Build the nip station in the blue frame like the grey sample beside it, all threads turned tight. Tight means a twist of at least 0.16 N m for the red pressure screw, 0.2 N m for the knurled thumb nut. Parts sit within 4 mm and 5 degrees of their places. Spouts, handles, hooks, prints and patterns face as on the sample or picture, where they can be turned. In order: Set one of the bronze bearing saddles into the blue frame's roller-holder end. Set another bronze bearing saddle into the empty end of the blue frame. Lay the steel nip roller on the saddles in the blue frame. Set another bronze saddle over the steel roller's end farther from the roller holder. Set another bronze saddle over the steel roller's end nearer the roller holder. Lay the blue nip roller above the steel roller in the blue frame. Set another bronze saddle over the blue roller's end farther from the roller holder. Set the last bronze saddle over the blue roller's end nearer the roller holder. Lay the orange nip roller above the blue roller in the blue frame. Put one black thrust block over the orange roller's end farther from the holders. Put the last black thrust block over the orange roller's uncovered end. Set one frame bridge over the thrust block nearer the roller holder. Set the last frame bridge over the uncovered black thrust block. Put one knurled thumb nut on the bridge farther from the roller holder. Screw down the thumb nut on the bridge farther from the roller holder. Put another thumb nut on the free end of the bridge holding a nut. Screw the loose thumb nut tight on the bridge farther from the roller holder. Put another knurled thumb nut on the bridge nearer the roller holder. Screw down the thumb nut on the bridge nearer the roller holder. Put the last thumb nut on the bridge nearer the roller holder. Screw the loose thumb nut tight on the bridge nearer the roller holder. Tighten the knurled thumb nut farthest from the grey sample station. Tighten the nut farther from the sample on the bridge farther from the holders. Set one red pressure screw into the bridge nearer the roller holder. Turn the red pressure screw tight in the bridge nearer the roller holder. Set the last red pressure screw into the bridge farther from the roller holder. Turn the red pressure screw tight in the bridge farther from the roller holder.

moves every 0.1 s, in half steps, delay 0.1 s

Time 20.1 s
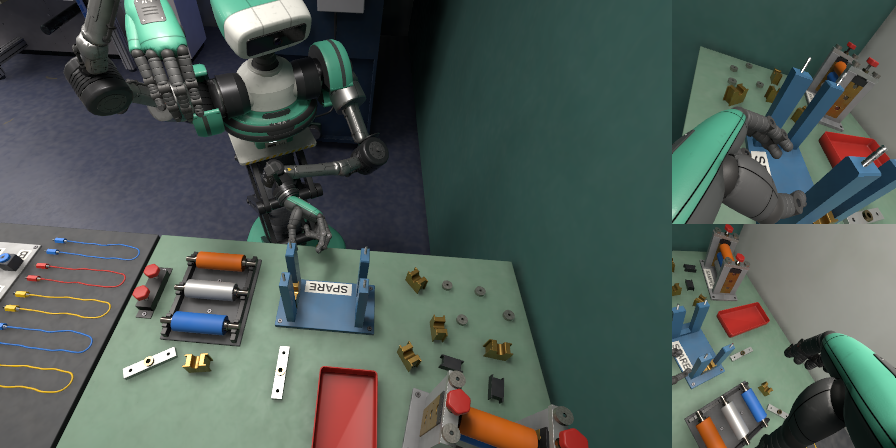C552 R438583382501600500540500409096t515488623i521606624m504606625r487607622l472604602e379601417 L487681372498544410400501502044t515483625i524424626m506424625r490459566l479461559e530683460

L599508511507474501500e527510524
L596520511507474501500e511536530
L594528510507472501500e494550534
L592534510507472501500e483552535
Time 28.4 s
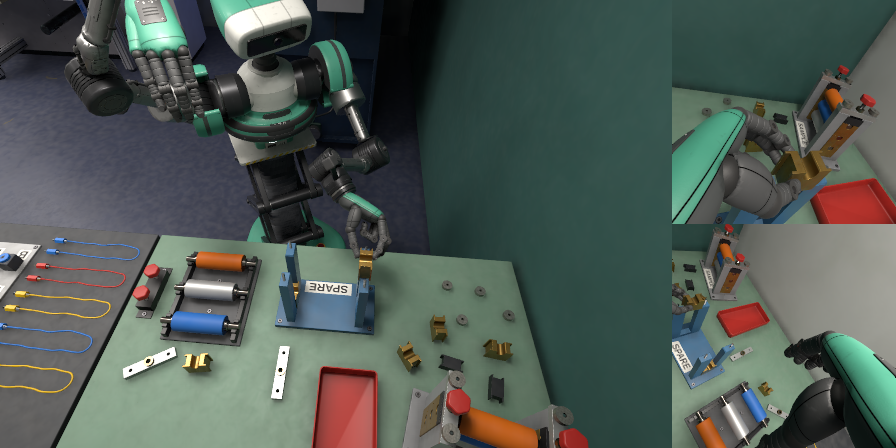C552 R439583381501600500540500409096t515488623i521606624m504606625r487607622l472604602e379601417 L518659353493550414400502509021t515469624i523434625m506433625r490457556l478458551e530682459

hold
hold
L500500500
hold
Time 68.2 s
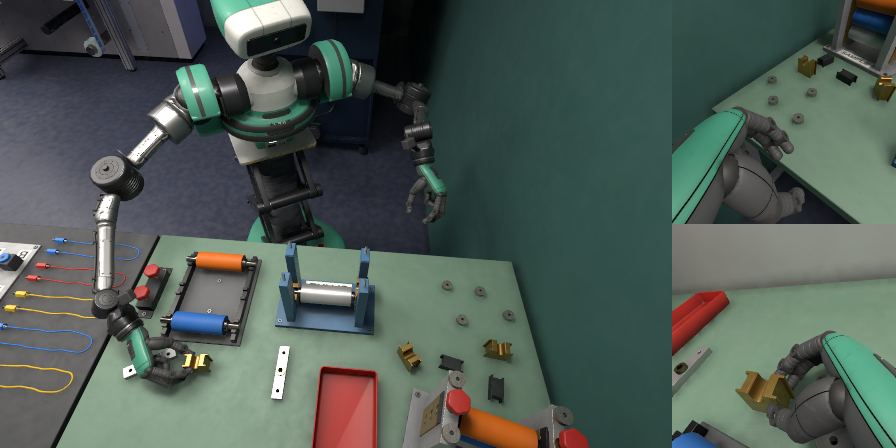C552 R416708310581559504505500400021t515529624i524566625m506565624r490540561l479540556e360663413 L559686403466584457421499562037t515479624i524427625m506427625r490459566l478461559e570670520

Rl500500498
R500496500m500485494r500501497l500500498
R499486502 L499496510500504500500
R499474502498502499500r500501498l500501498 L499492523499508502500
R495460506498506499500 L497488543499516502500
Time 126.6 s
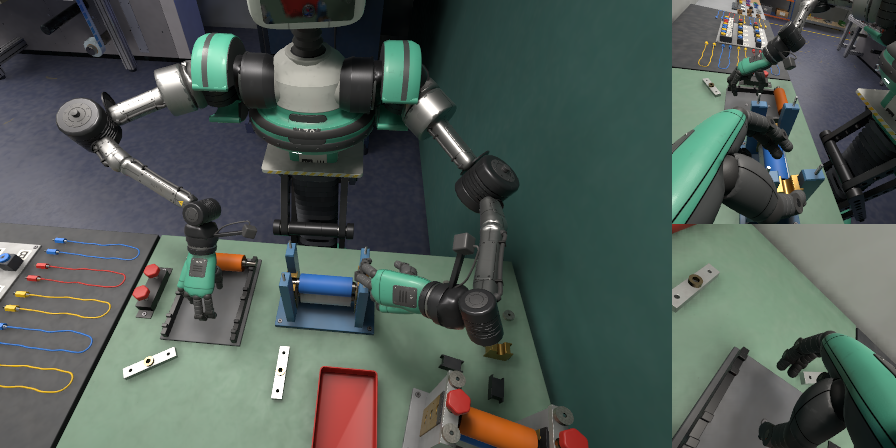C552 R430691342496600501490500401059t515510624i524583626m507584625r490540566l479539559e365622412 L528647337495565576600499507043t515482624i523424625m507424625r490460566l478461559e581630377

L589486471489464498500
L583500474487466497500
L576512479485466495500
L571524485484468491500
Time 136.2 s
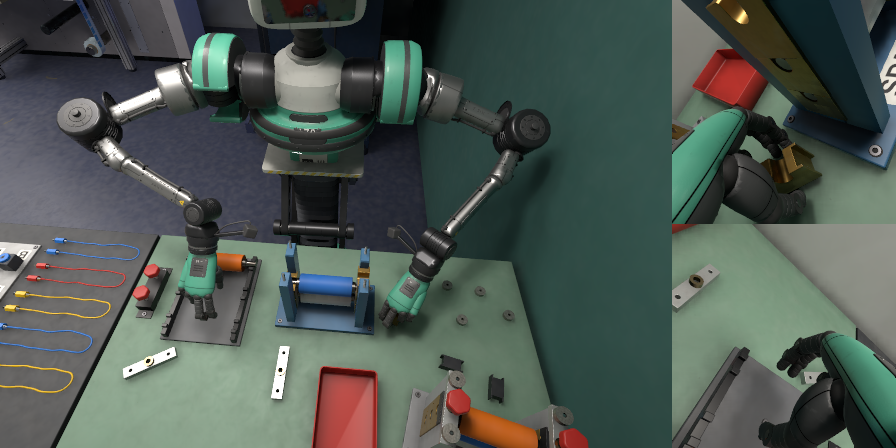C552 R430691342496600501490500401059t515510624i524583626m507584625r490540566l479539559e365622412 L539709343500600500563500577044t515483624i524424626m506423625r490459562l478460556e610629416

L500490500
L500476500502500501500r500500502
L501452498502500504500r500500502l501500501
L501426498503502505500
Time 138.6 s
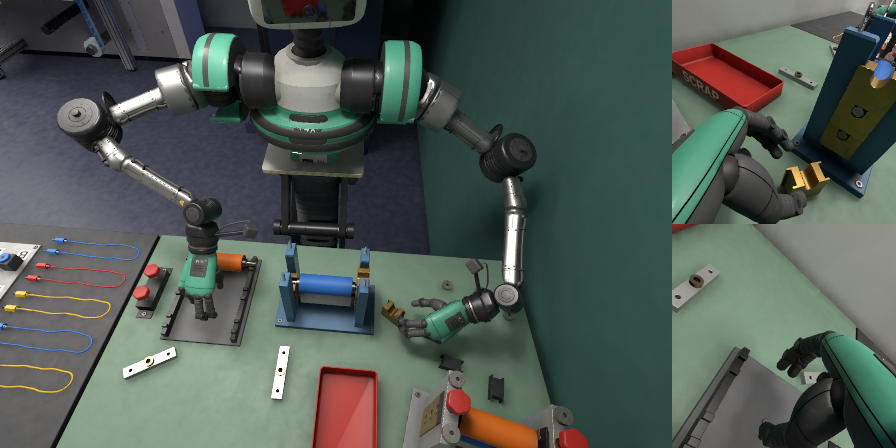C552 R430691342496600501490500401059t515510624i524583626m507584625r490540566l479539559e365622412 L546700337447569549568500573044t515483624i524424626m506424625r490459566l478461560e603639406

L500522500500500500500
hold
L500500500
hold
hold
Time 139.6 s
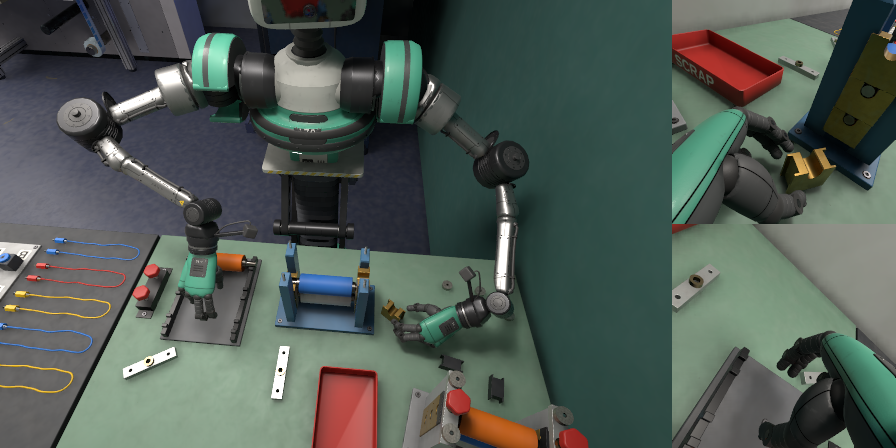C552 R430691342496600501490500401059t515510624i524583626m507584625r490540566l479539559e365622412 L545707338447568550568500573042t515482624i524426626m506425625r490459566l478461560e600643406

L496504505t500492499i500505499m500504499r500501500l500500499
Lt499502500i500499500m500500501r500500501l500500501
Lt500501500i500501500
Lt500497500i500506500m500505500
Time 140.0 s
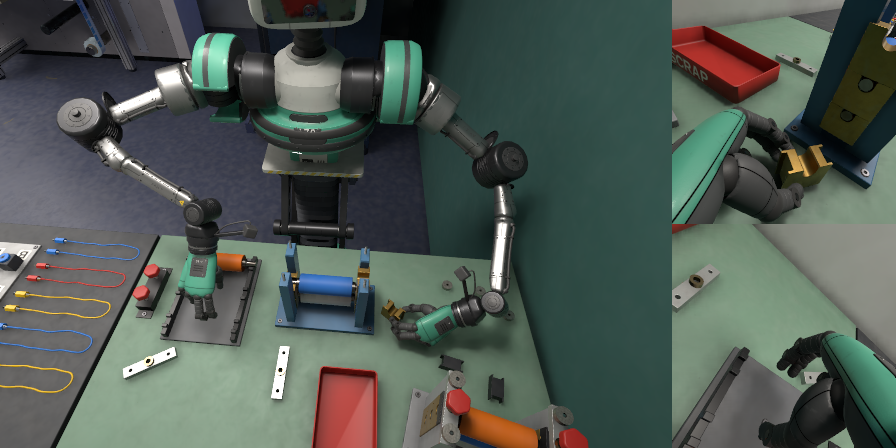C552 R430691342496600501490500401059t515510624i524583626m507584625r490540566l479539559e365622412 L543709339447568550568500573032t515476624i523430625m506428625r490460566l478461560e600644406

Lt500490500i500510500m500512500l501500500
Lt500495499i500502499m500503499r500500499l501500499
Lt501488497i499505498m500504498r500500497l501500497
Lt503475491i498510496m499508495
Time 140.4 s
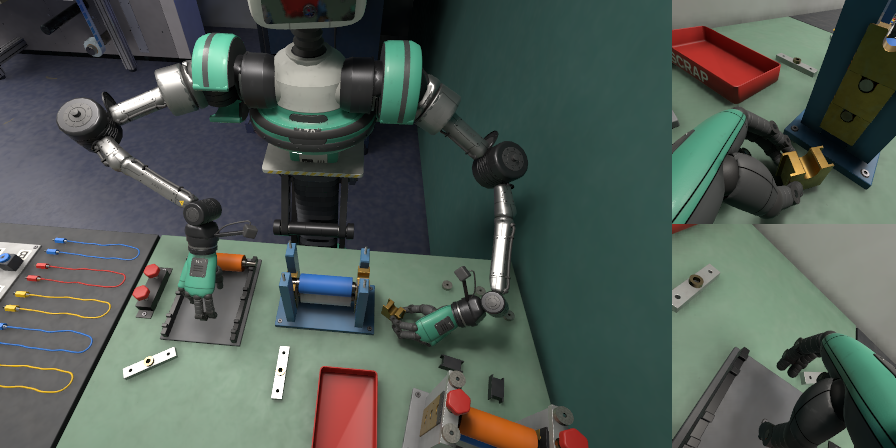C552 R430691342496600501490500401059t515510624i524583626m507584625r490540566l479539559e365622412 L543709339447568550568500573025t515473624i524433625m506433625r490460566l479461559e600644406

Lt503472488i498514495m499512494r500500497l500500497
Lt503470488i498517495m499515494r500500497l500500497
Lt503471489r500500497
Lr500500497l501499498
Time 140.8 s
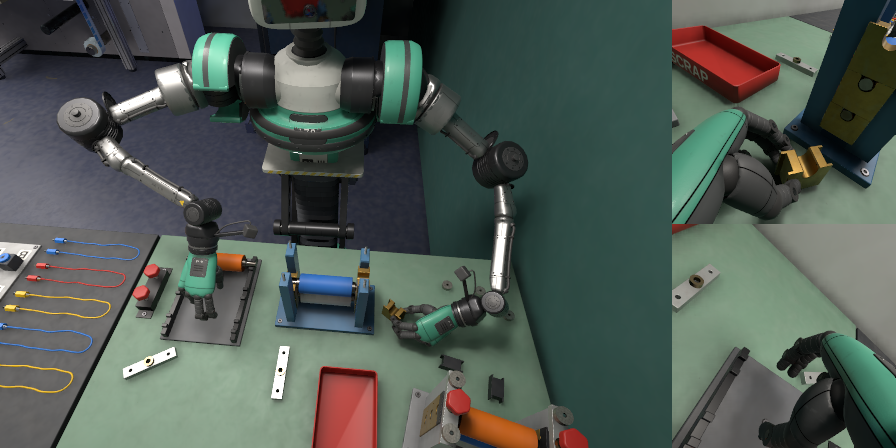C552 R430691342496600501490500401059t515510624i524583626m507584625r490540566l479539559e365622412 L544709339447568550568500573021t515470623i523434625m506434624r490460562l479461556e600644406

Lt504471488r500500497l501499498
hold
L499492502r500499497l500500498
L499480502
L497466500500502500500
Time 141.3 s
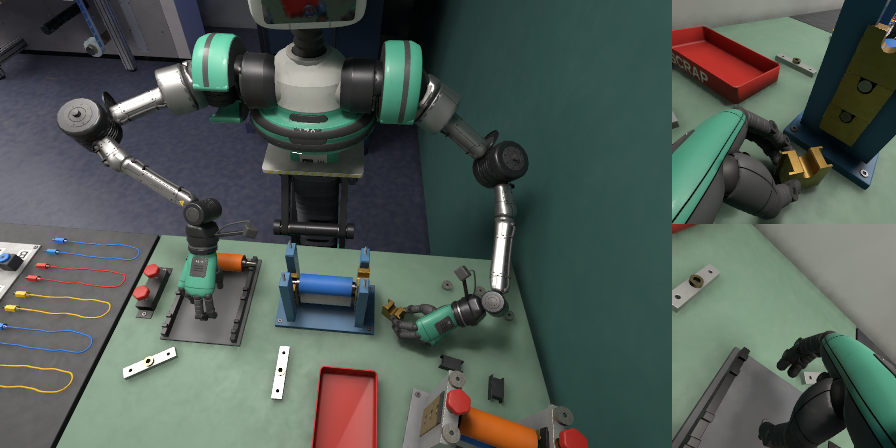C552 R430691342496600501490500401059t515510624i524583626m507584625r490540566l479539559e365622412 L543708339447568550568500573021t515470623i523434625m506434624r491459558l479460553e600644406

L494454498500506503500r499499499l500499499
L493446499500510503500
L491442498500512500500e505478488
L489430498502516501500r500499499l500499499e503476484
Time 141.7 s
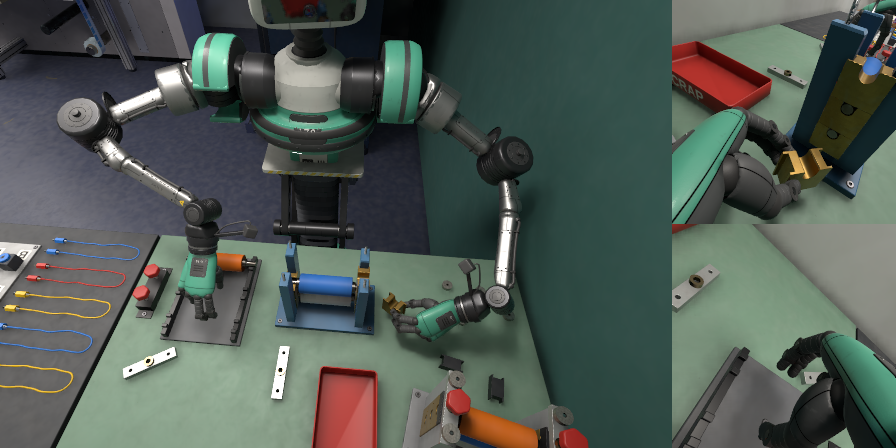C552 R430691342496600501490500401059t515510624i524583626m507584625r490540566l479539559e365622412 L542698339449568552572500570021t514470623i523434625m506434624r490458557l479459551e602641406

L484414500502520501500
L482402500502524501500
L479394500502526501500
L476392500502526501500
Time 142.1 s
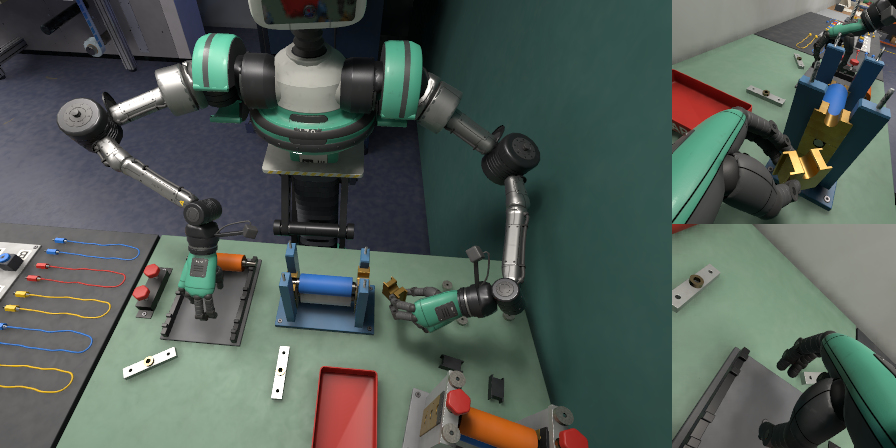C552 R430691342496600501490500401059t515510624i524583626m507584625r490540566l479539559e365623412 L539680339458568560582500558021t514470623i523434625m506434624r490458556l478458551e602636402

L470394501503528503500
L456400502503530503500e471484451
L444406504502532501500
L427418505502534501500
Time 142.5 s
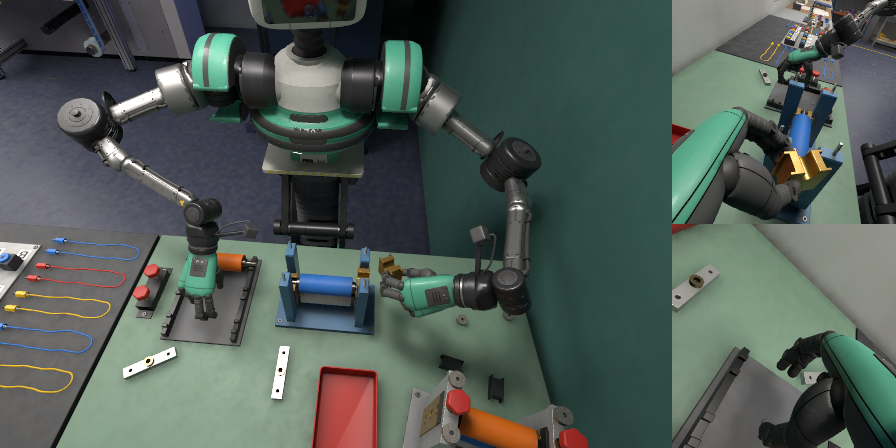C552 R430691342496600501490500401059t515510624i524583626m507584625r490540566l479539559e365622412 L532658340471567569592500539021t514470623i523434625m506434624r490458556l478458551e598633394

L413436506503534503500
L400458509504532501500
L393476511503530500500e423498442
L390490511502528501500e420498449
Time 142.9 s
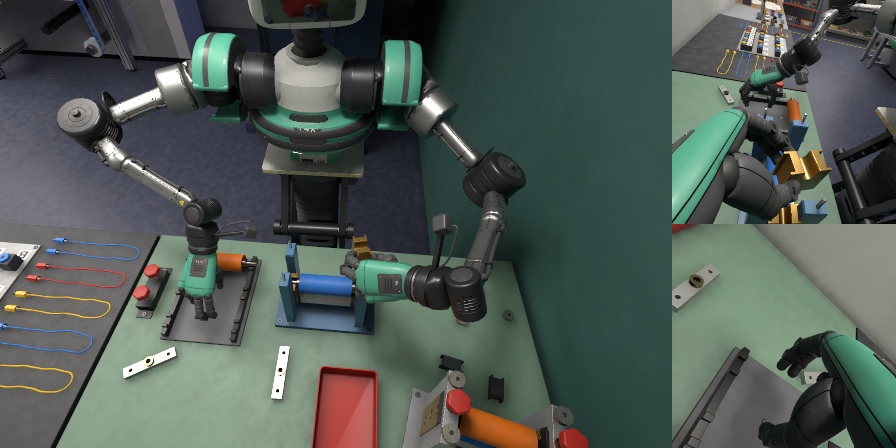C552 R430691342496600501490500401059t515510624i524583626m507584625r490540566l479539559e365622412 L513646342489565575599500514021t514470623i523434625m506434624r490458556l478458551e584632380

L392498512502526501500e413500454
L392506512502522501500e409500461
L392512512502520501500e406502469
L406524511500514500500e420502479
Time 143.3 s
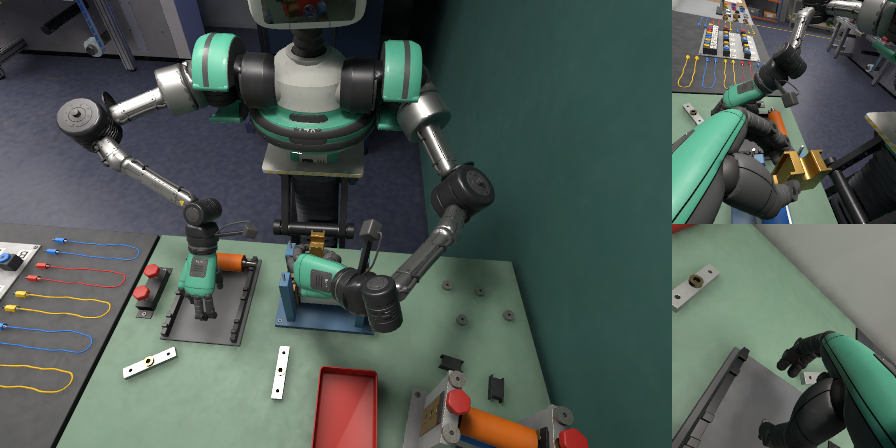C552 R430691342496600501490500401059t515510624i524583626m507584625r490540566l479539559e365622412 L490647344503564577600501495021t514470623i523434625m506434624r490458556l478458551e565631369

L427538508500506500500
L455536506
L480530504
L496516502
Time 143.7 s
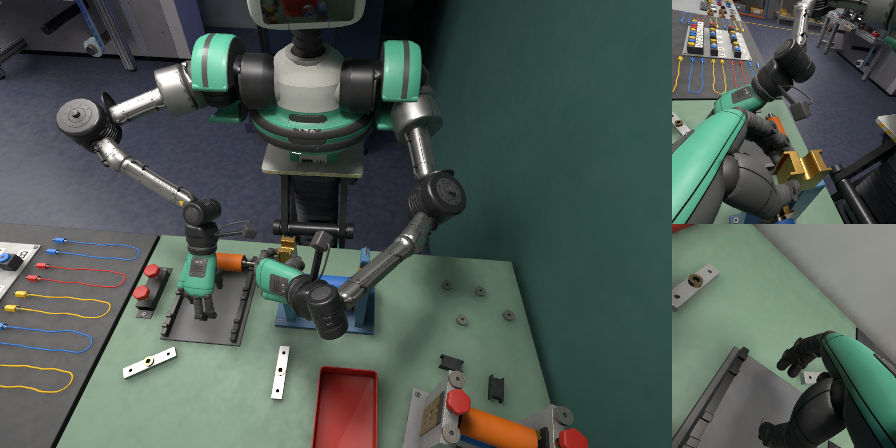C552 R430691342496600501490500401059t515510624i524583626m507584625r490540566l479539559e365623412 L476654346507564576600500490021t514470623i523434625m506434624r490458556l478458551e551633366

L500504500t506471488r500499500
hold
L500498500
hold
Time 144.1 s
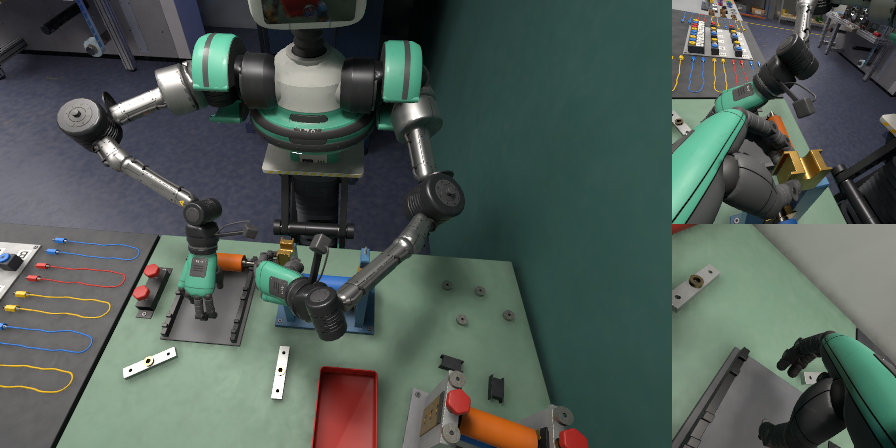C552 R430691342496600501490500401059t515510624i524583626m507584625r490540566l479539559e365622412 L476656346507564576600501491021t515470624i523434625m506434624r490457556l478458551e550634367

L500500500503500500500
L501504498507500498500
L501508498510498498500
L500510497513498498500
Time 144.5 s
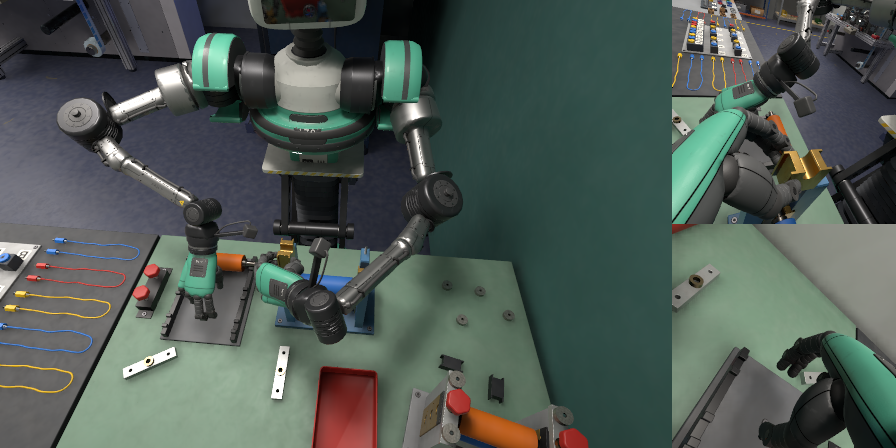C552 R430691342496600501490500401059t515510624i524583626m507584625r490540566l479539559e365623412 L476656346507562578600500491021t515470624i523434625m506434624r490457556l478458551e550634367

L498510499513498498500
L500510500
L502510501
L500508500
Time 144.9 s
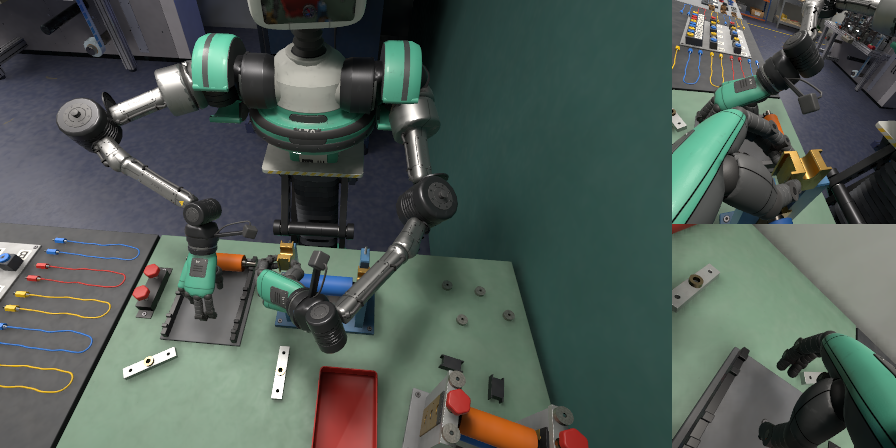C552 R430691342496600501490500401059t515510624i524583626m507584625r490540566l479539559e365623412 L476659345507557582600500492021t515470624i523434625m506434624r490457556l478458551e548636367

L500508500
L500506500501500498500
hold
hold
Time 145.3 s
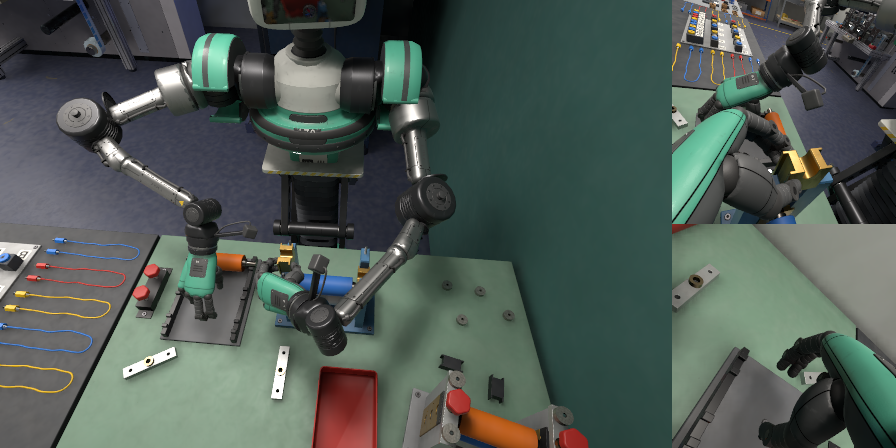C552 R430691342496600501490500401059t515510624i524583626m507584625r490540566l479539559e365622412 L476661345507556582600499493021t515470623i523434625m506434624r490457556l478458551e547636367

hold
hold
L500508500
L500520500
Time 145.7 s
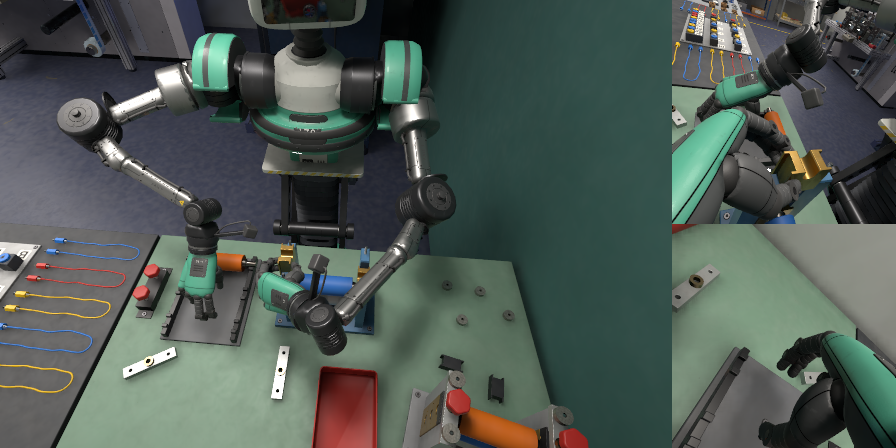C552 R430691342496600501490500401059t515510624i524583626m507584625r490540566l479539559e365623412 L476661345507556582600499492021t515470624i523434625m506434624r490457556l478458551e547636367

L500538503
L502552501
L502554501
L500546503
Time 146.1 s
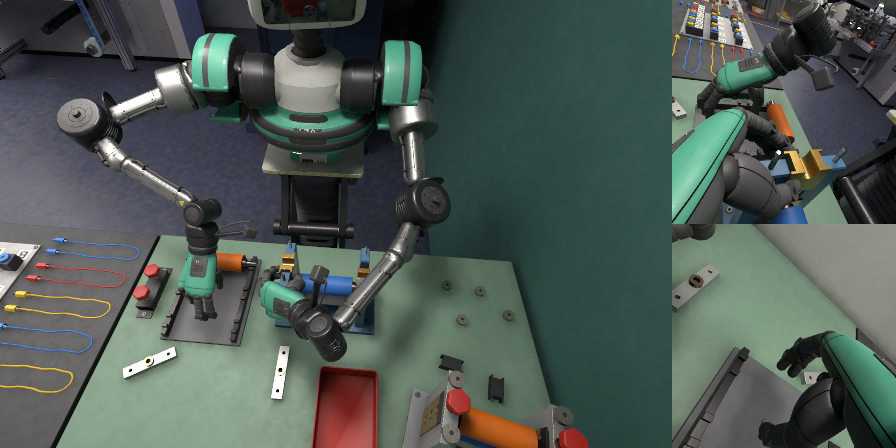C552 R430691342496600501490500401059t515510624i524583626m507584625r490540566l479539559e365623412 L476671345507556582600499492021t515470623i523434625m506434624r490457556l478458551e545639368

L499532502
L499520502i498517494m500513495
L500512503
L502508501
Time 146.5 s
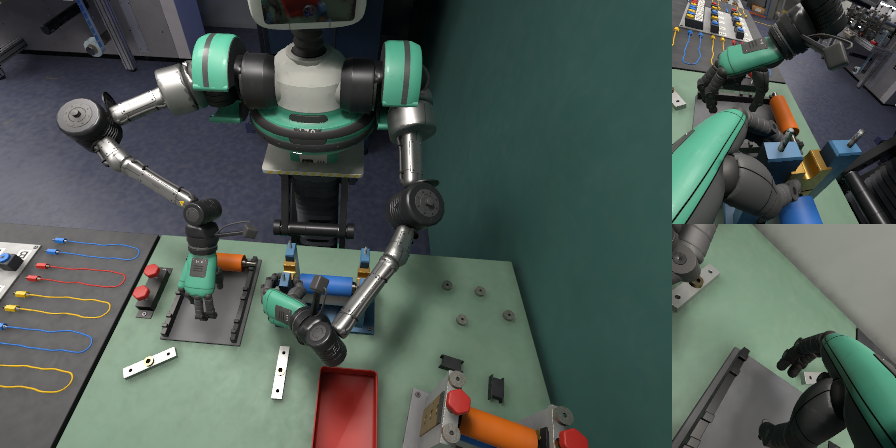C552 R430691342496600501490500401059t515510624i524583626m507584625r490540566l479539559e365623412 L476677345507556582600499492021t515470623i523434625m506434624r490457556l478458551e543642369

hold
L500500503
hold
hold
L500498500
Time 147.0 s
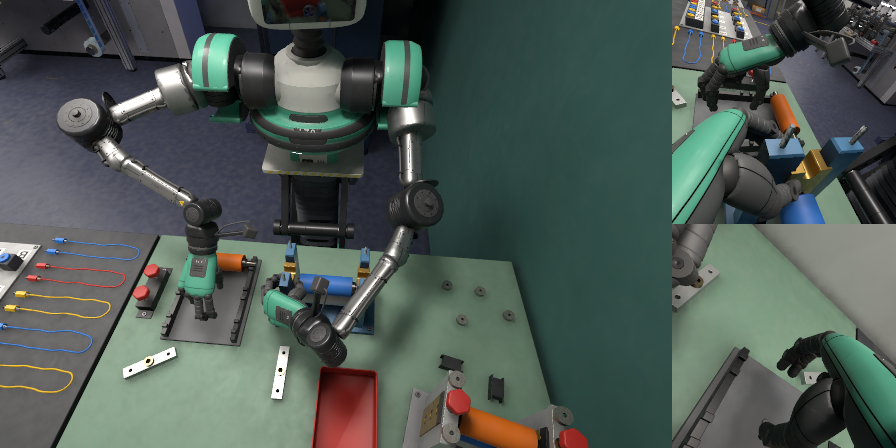C552 R430691342496600501490500401059t515510624i524583626m507584625r490540566l479539559e365623412 L476678345507556582600499492021t515470624i524434625m506434624r490457556l478458551e543642369

hold
hold
hold
L500498500
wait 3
R496500510503500500500t500497500i500504500m500504500 L500500500t503478492i498512496m499509497
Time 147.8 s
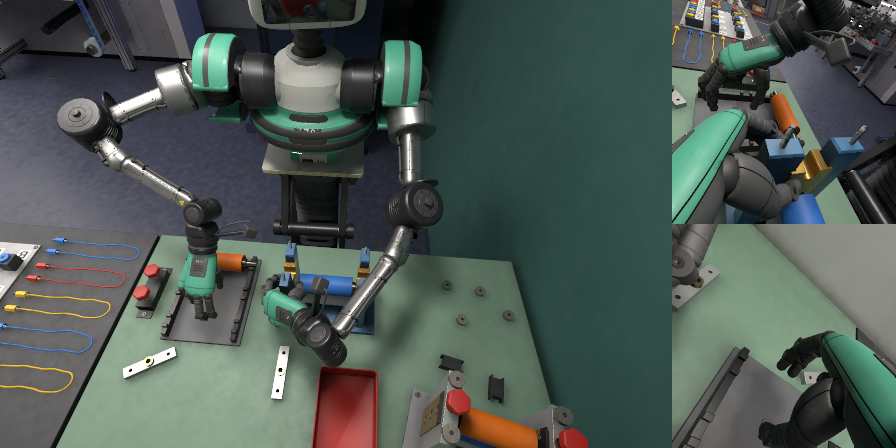C552 R430691342496600501490500401059t515510624i524583626m507584625r490540566l479539559e365623412 L476678345507556582600499492021t515470624i524434625m506434624r490457556l478458551e542642369

R495500524506500500500 L500498500t501494498i500503499m500503499
R489502546511500496500t500497500 L500488503t500501500i500499500m500499500
R482502564517500496500 L499474502t500501500i500499500m500499500
R478502581521500494500 L500446500t501501500i500498500m500498500
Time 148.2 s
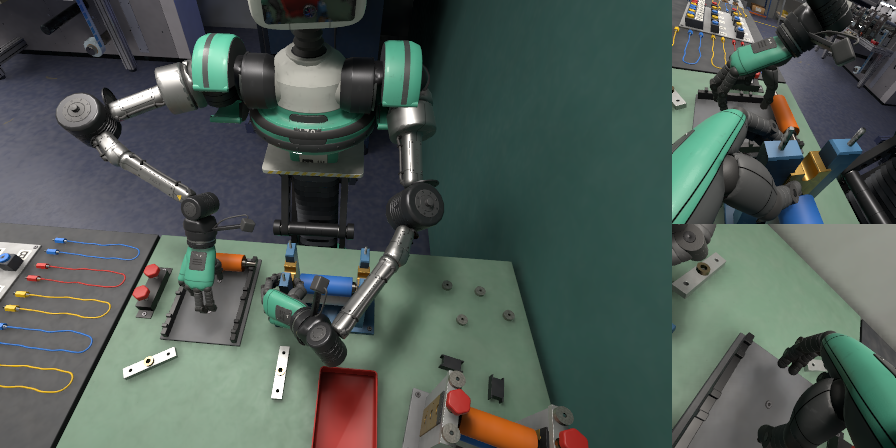C552 R429692349498600507490506401065t515507624i524587626m507587625r490540566l479539559e364622415 L476676345507556582600499492025t514472624i524433625m506433625r490457556l478458551e543642369

R477504591524498494500 L501420498t501501500i500497500m500498500
R478504587522498496500 L503402497t501506500i500494500m500494500r500501502l500501501
R481504574520500496500 L505394494499496502500i500496500m500496500r500502504l500501503e522462487
R487502552515500497500 L523400488497484500500i500497500r500503505l501502506e552468495
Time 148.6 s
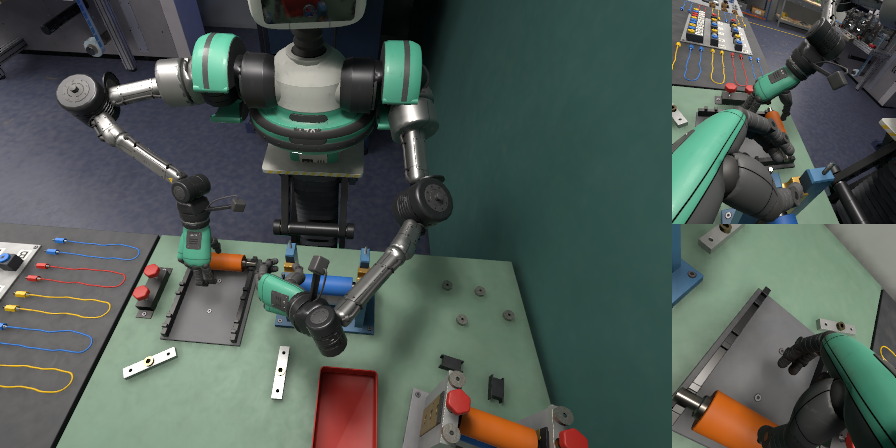C552 R424692368501598522491522403066t515507624i524587626m507587625r490540566l479539559e359618429 L476659345507557582600499493032t515476624i524429625m506429625r490458557l478459551e546638367

R492502530510500498500 L544412483496472499500r500501506e577478506
R498502514 L558428479494466500500r500501504l500501502e588486515
L561438479494464500500r500500504l500500502e587486522
L560448480494462500500t500501501
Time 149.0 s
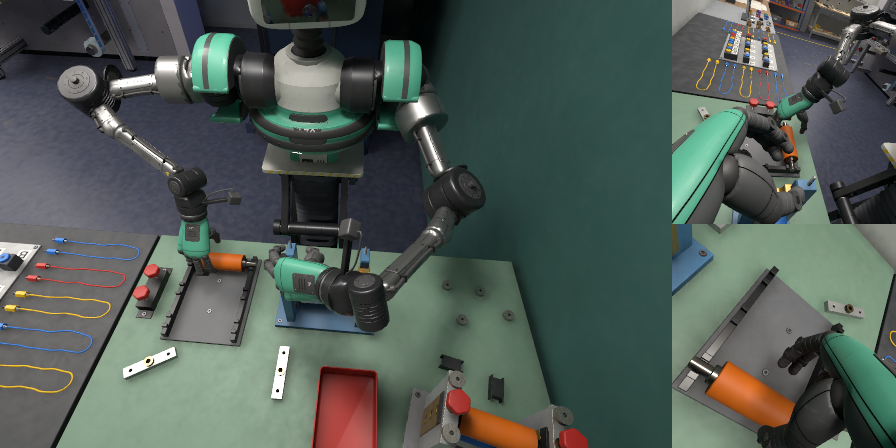C552 R423693374503596528492528404066t515507624i524587626m507587625r490540566l479539559e358616435 L485641341490560579599499514036t515479624i524427625m506427625r490460563l478461556e561632368

L558456482493462499500l501501502
L557474483494462498500r500500501l500500502
L557490483494462498500m500499500
R500498500 L558506482494464498500l500500501
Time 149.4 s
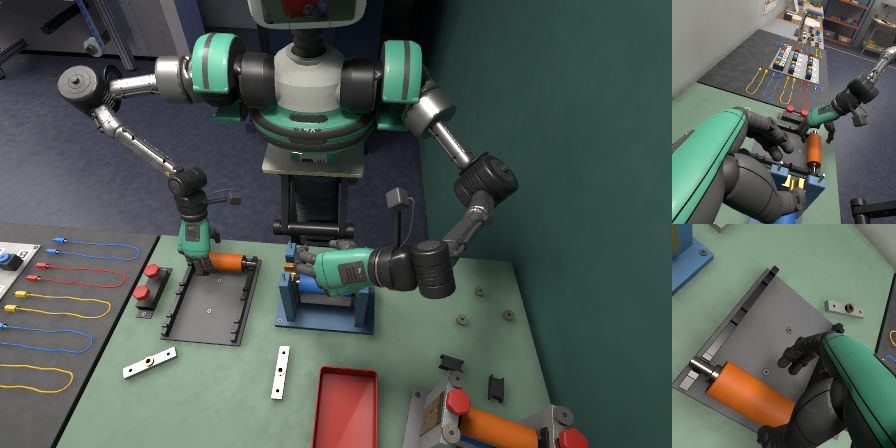C552 R423693374503596528491528404066t515507624i524587626m507587625r490540566l479539559e358616435 L496633337468564570591499542038t515480625i524427625m506427625r490460566l479461559e578630375

L558518482494464498500
L557532483494462495500
L557542483494462495500e561494561
L556550485494462495500e556490561
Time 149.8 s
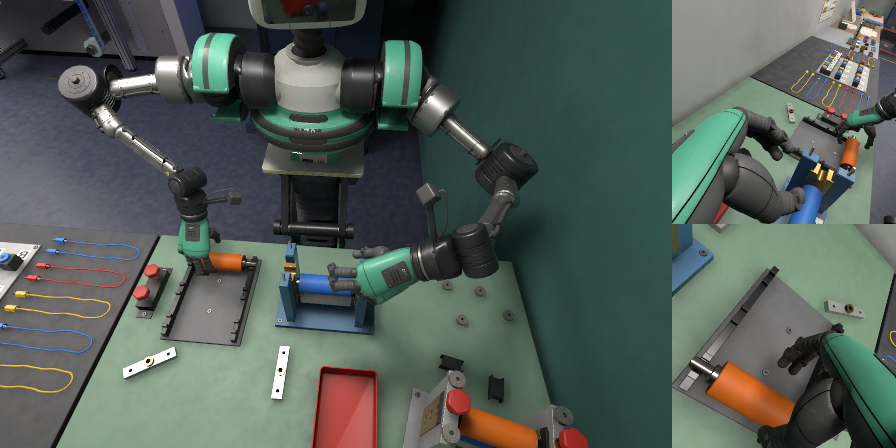C552 R423693374503596528491528404066t515507624i524587626m507587625r490540566l479539559e358616435 L508638332452569555575500566038t515480625i524427625m506427625r490460566l479461559e592630386

L556556485497462495500
L556562485497464495500
L557570483495464493500
L556576485495462493500
